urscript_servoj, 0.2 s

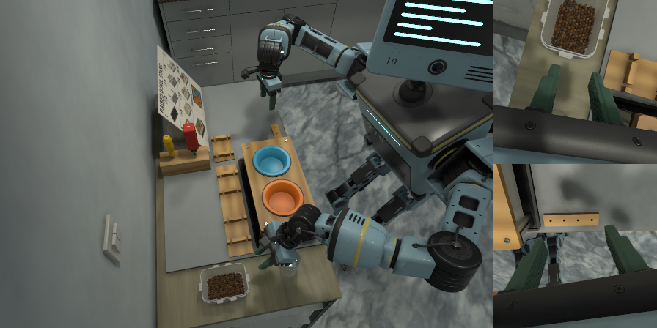R joints 130 67 -81 118 -75 106 -126, 412 -329 1054, -1 0 -100, 0 -100 0, 68. L joints 133 35 -111 90 77 -58 52, 670 194 975, 53 -5 -84, -15 -99 -4, 35. Torso joints 403. Base. Camera 810 461 1858, -21 -55 -81, -92 38 -2
servoj([2.2658, 1.1766, -1.4222, 2.0652, -1.3129, 1.8441, -2.2066]) # right
rq_move(96) # right
servoj([2.3229, 0.6109, -1.9398, 1.5633, 1.3370, -1.0069, 0.9026]) # left
rq_move(175) # left
set_torso([0.403])
set_base([0.000, 0.000, 0.0000])

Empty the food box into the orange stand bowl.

servoj([2.2687, 1.1761, -1.4239, 2.0649, -1.3114, 1.8437, -2.2060]) # right
servoj([2.2605, 0.5058, -1.9550, 1.4152, 1.2288, -0.8772, 0.9145]) # left
set_base([0.000, 0.000, 0.0002])
